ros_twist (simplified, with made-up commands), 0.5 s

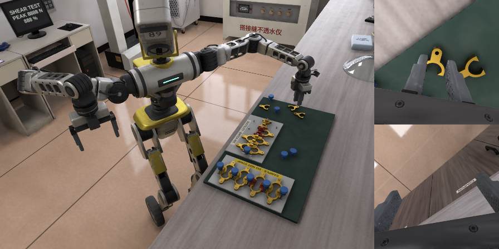R 292 -362 297, 0 0 -100, 0 100 0, 110. L 287 603 58, 0 0 -100, 94 -33 0, 27. Base. Camera 1043 -392 881, -70 34 -63, 49 87 -8

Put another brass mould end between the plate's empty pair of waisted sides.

right_twist: {linear: {x: 0.000, y: 0.000, z: 0.000}, angular: {x: 0.00, y: 0.00, z: 0.00}}
right_gripper: {position: 0.110}
left_twist: {linear: {x: 0.001, y: 0.003, z: -0.042}, angular: {x: 0.00, y: 0.00, z: 0.00}}
left_gripper: {position: 0.027}
cmd_vel: {linear: {x: 0.000, y: 0.000}, angular: {z: 0.000}}
